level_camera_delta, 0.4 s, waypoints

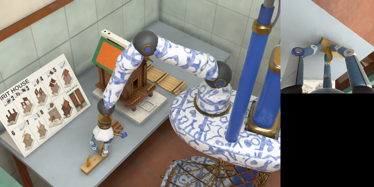R -171 1367 997, -13 98 -15, -63 -20 -75, 26, tips 0 -28 146, 15 9 148, -15 9 148. Base. Camera 1408, 0 71 70, 100 0 0

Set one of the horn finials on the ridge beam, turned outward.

R500500500500500500478t500500500i490494497m510494498 B500500500
